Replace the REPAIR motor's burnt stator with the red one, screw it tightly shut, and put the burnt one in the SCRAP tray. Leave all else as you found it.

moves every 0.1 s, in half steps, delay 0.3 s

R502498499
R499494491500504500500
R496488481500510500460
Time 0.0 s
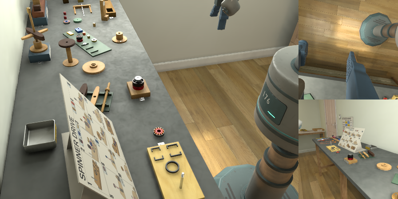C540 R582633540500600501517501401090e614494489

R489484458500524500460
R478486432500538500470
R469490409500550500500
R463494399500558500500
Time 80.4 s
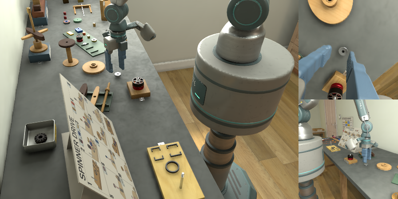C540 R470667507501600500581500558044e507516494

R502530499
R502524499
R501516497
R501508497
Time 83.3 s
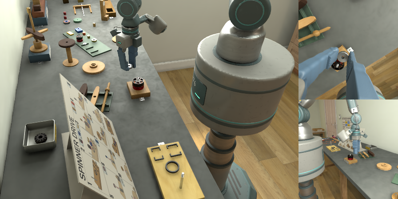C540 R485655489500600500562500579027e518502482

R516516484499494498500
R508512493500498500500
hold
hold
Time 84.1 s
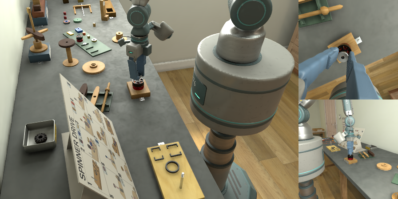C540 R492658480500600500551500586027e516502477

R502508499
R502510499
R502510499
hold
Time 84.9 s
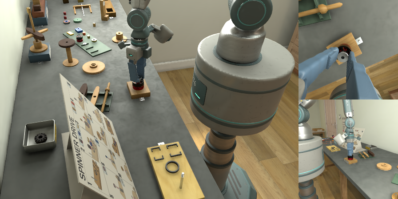C540 R492661480500600500551500586027e514504477

R508502490502596499500
R507502489502614499500
R506502487500620500500
R503502486500622500500
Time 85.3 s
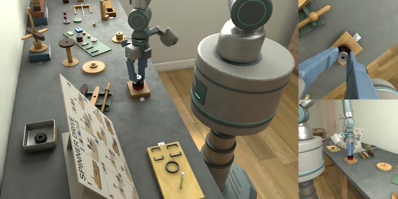C540 R493661480500600500571500571027e514504477

R501502486500622500500
R496502486500624500500
R495502487500624500500
R491502489498622501500
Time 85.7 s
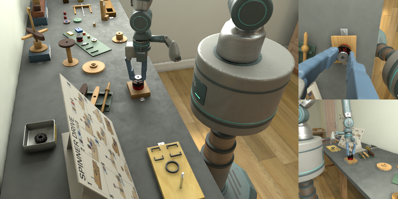C540 R494661477500600501599500486027e514504475

R489502490499622503500
R487502494501622502500
R486502497501622502500
R487502501501622502500
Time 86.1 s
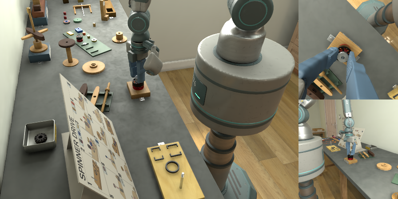C540 R493661475501600500553500415027e513504473

R488502503501622502500
R487502505503622501500
R489502509503622501500
R492502510503622501500
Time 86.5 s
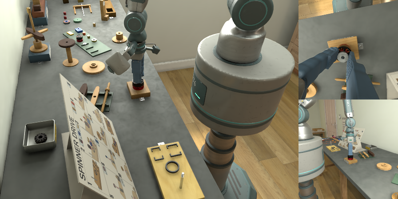C540 R490661474501600500470500404027e513505472

R494502513503622501500
R497502514503624501500
R499502514504624500500
R504502514503622498500
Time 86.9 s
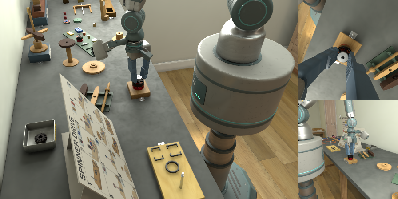C540 R488661476500600499408500460027e512505474

R505502513502620499500
R509502511502618499500
R510502508502612499500
R509502507502588499500
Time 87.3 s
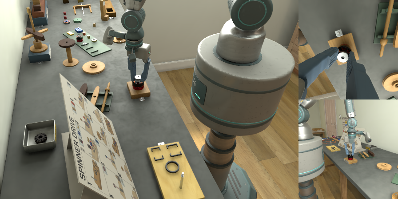C540 R488661479500600499410500544027e512505476

R507502503502558499511
R503502501502530499500
R502502499
hold
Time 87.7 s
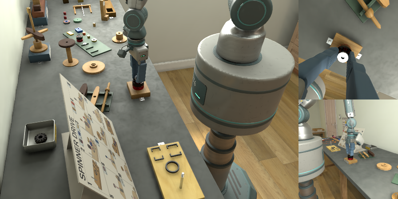C540 R489662480499600499459500591027e513505477

R503496498500498500500
R502496499500484500500
R498494501500464500500
R495494499500432500500
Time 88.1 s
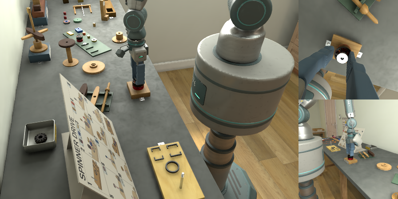C540 R489662481500600500466500594038e513505477

R491496493500404500500
R490498487500386500500
R493498483498380501500
R497496483498378501500
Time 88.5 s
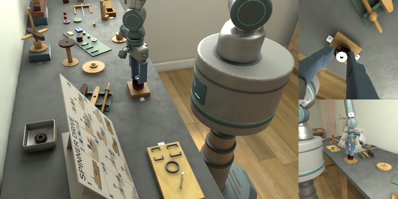C540 R488661481500600500437500577038e513505477

R500496484498380501500
R504498484498380501500
R509498483498380501500
R512498486498378501500
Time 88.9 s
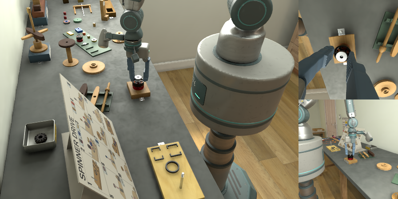C540 R487661478500600500400500503038e512505475

R513498487500378500500
R515498491500380500500
R517498493499380498500
R520498498497380499500
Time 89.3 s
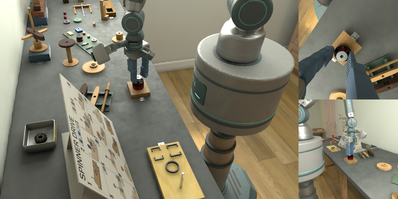C540 R488661475500600500432500426038e512505473

R519498500497380499500
R519498505500380500500
R517498506500378500500
R515498510499378498500
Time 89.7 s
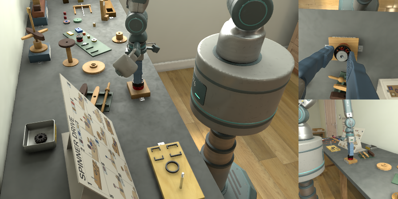C540 R491661473500600500511500401038e513504472

R511498514499378498500
R509498515500378500500
R506498515500380500500
R502498515500380500500
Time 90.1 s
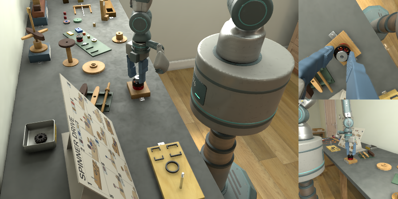C540 R494661475500600500576500435038e514504473

R498498515500378500500
R495498515500382500500
R493498511500390500500
R492498507500414500500
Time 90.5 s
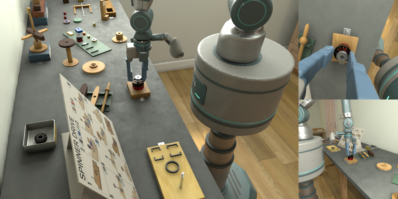C540 R495662478499600500597501526038e514504475

R495498503500442500462
R500498500500472500500
R502498499
hold
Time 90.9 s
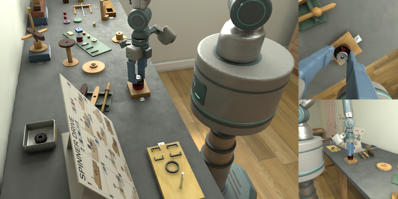C540 R493662481500600500557500582038e514504477

hold
R503496501500500500500
hold
hold
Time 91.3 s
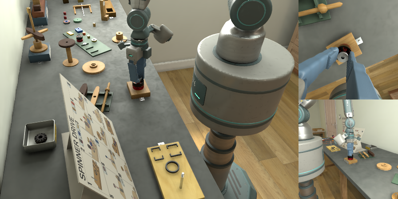C540 R492662480500600500551500586027e514504477

hold
R504498500500518500500
R506498499500540500500
R509498495501572502500
R509498492501598502500
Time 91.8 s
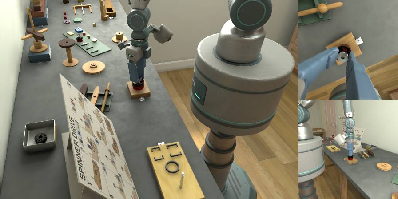C540 R492662480500600500550500587027e514504477

R507498489500614500500
R506498487499620498500
R503500486500622500500
R499500487500622500500
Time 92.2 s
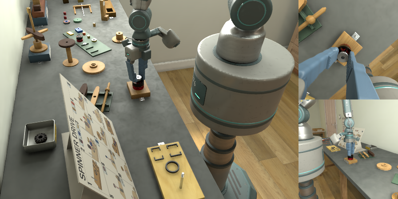C540 R493662479499600501583500556027e514504476

R496500486500622500500
R495500487498622501500
R491500489498622501500
R490500492501622502500
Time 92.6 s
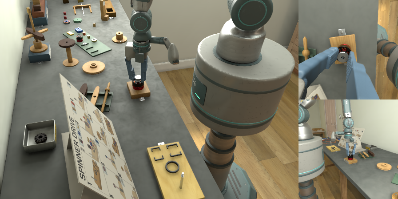C540 R494662477500600501597500474027e514504474

R487500494501622502500
R486500497501622502500
R487500501501620502500
R488500503501620502500
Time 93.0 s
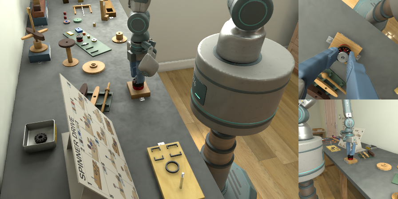C540 R492662474501600501543500410027e513504472

R487500505501622502500
R489500509503622501500
R492500510503622501500
R494500513503622501500
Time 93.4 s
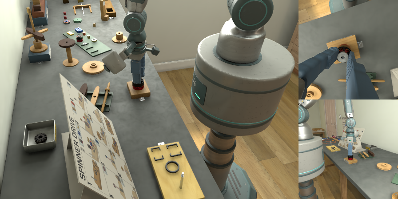C540 R490662474501600499460500408027e512505473

R497500514504622500500
R499500514504620500500
R503500512503620498500
R504500511502620499500
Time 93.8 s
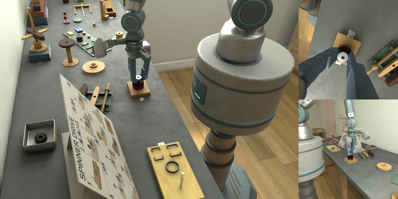C540 R488662476500600499404500471027e512505474

R508500509502618499500
R510500508502612499500
R508500505502586499500
R507500503502558499511
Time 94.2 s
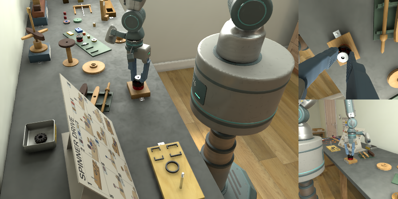C540 R488662479500600499415500553027e512505476

R503500501502528499500
hold
hold
R503496498500498500500
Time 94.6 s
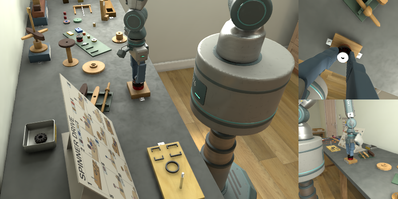C540 R489662480499600500462500593027e513505477

R500496500500484500500
R498494501500464500500
R495496499498432501500
R491496493498404501500
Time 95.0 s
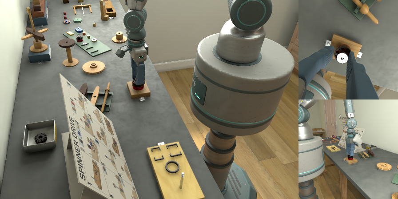C540 R489662480500600500466500594038e512505477

R492498486500386500500
R493498483500380500500
R497498483500378500500
R500498484498380501500
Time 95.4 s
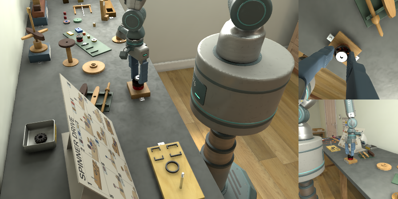C540 R488662480500600500429500571038e512505477

R506498483498380501500
R509498483498380501500
R511498484498378501500
R513498487497380499500
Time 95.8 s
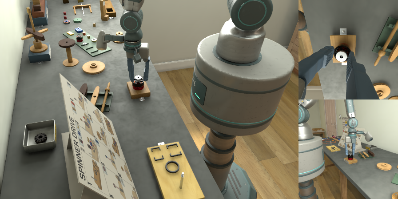C540 R486662477500600500400500493038e512506474

R515498491499380498500
R518496494500380500500
R519496496498378501500
R519498500497378499500
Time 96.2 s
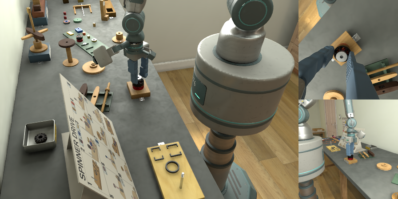C540 R488662474500600500432500426038e512505472

R517500506499380498500
R517498509500380500500
R515498510500378500500
R513498511500378500500
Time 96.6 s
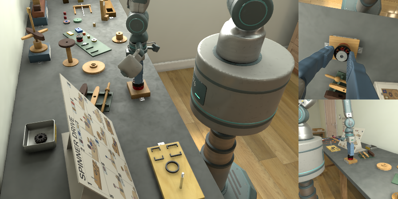C540 R491662473500600500522500403038e513504472

R508498514499378498500
R506498518499380498500
R501498518500380500500
R500498516500378500500
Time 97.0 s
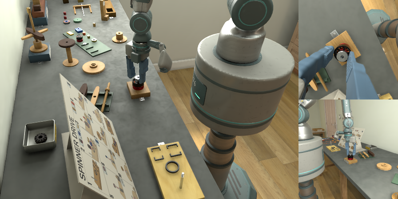C540 R494662475499600500589501454038e513504473

R495498512500380500500
R493498511500390500500
R492498507500416500500
R495498503500444500462
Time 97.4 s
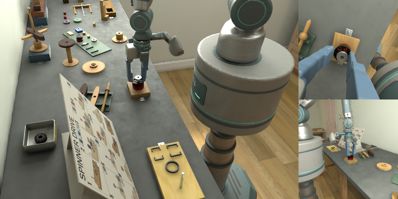C540 R494662478500600500597500526038e514504476

R497498499501472502500
R502496499501490502500
hold
hold
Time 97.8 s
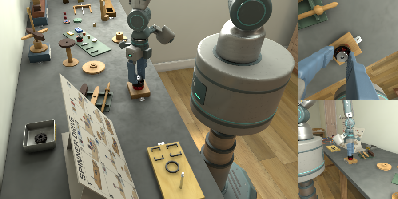C540 R493662481500600500557500582038e513505477

hold
hold
hold
R504498500500518500500
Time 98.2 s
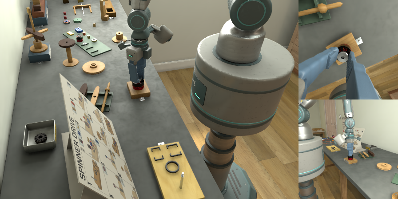C540 R492662480500600500550500586027e514504477

R505498497500538500500
R509498495500570500500
R509498492500598500500
R507498489500614500500
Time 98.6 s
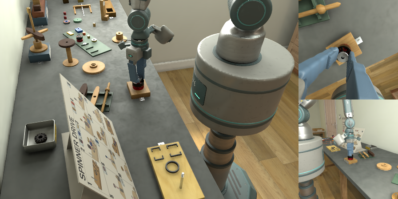C540 R493662480500600500557500582027e513504477

R506500487500620500500
R502500485500622500500
R499500487500622500500
R496500486498622501500
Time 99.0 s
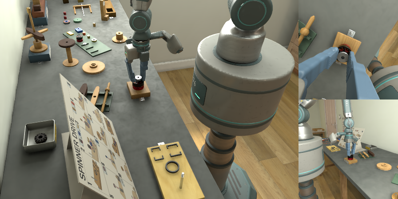C540 R494662478500600501596500528027e514504476

R493500488499622503500
R491500489501622502500
R488500491501622502500
R487500494501622502500
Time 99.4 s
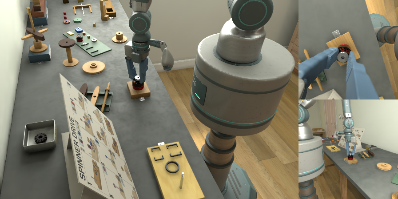C540 R494662476500600500583500445027e513504474

R486500497501622502500
R487500501501622502500
R486500504504622502500
R488500507504620502500
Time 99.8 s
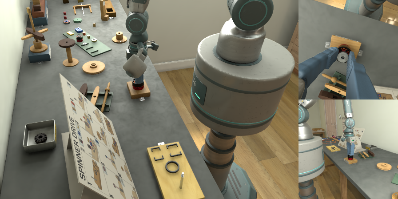C540 R491662474501600500513500401027e513505472

R489500509503620501500
R492500510503622501500
R494500513503622501500
R497500514503622501500
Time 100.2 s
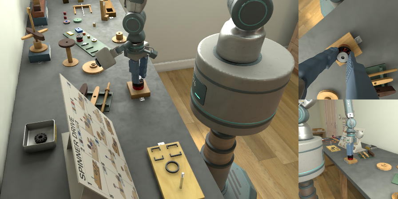C540 R489662475500600499433500425027e512505473

R499500514502622499500
R504500514502622499500
R505500513502620499500
R509500511503618498500
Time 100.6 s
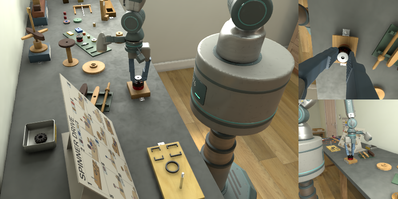C540 R487662477500600499400500502027e512506475

R510500508503612498500
R509500507502586499500
R507500503500558500511
R503500501502530499500
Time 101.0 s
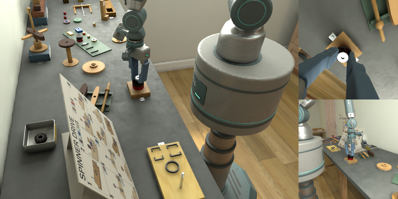C540 R488662480500600500435500576027e512506477

hold
hold
R502498499500496500500
R500496500498482501500
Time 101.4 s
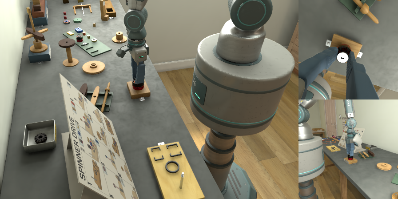C540 R489662481500600500467500594036e512505477

R498496501498464501500
R495496499500432500500
R491498493500404500500
R490498487500386500500
